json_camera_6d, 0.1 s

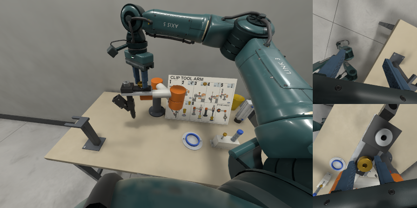R -64 -88 437, 0 76 65, -70 -46 54, 39. L -473 159 230, 0 75 66, -5 -66 75, 78. Base. Head -22 41. Camera 565, 0 -76 -65
{"right": {"position": [-0.064, -0.088, 0.437], "rotation": [-0.713, 0.452, -0.535, -0.701, -0.461, 0.545], "gripper": 0.039}, "left": {"position": [-0.473, 0.159, 0.230], "rotation": [-0.999, 0.033, -0.032, -0.046, -0.656, 0.753], "gripper": 0.078}, "base": [0.000, 0.000, 0.000], "head": [-0.383, 0.712]}

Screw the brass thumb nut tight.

{"right": {"position": [-0.064, -0.088, 0.436], "rotation": [-0.272, 0.621, -0.735, -0.962, -0.176, 0.207], "gripper": 0.039}, "left": {"position": [-0.472, 0.159, 0.230], "rotation": [-0.999, 0.033, -0.032, -0.046, -0.656, 0.753], "gripper": 0.078}, "base": [0.000, 0.000, 0.000], "head": [-0.383, 0.712]}
